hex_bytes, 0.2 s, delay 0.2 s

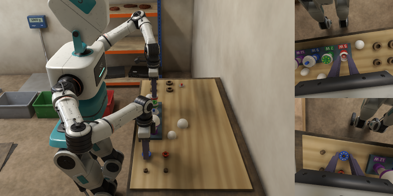R -40 865 919, 0 100 0, 4 0 100, 41. L 6 793 1304, 0 100 0, 3 0 100, 26. Base. Camera 900, -2 53 85, 100 4 0

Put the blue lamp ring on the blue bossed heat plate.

7F881E680800800800B587C7851756800800800CC3800800800
